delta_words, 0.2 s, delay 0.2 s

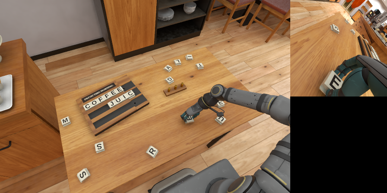R 236 767 362, 0 100 0, -97 0 -22, 32, tips 13 16 104, 20 60 105, 5 61 105. Base. Camera 794, 0 84 55, 100 0 0

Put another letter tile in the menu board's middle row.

R left 27 up 12 away 26 cw 15 close 16t501517496i499491498m500492497 B500500500
